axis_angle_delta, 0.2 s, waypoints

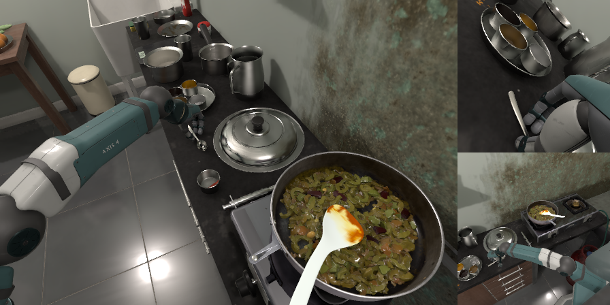R 102 776 16, 5 0 -100, 0 100 0, 16, tips 15 30 124, 21 62 125, 4 61 125. Camera 482 286 589, -32 58 -74, 92 38 -10

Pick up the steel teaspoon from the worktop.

position: -0.1 0.0 0.0; rotation: -0.11 0.77 0.63 0.1; gripper: 0.8; thumb: 0.0 0.4 0.0; index: 0.0 -0.5 0.0; middle: 0.0 -0.5 0.0
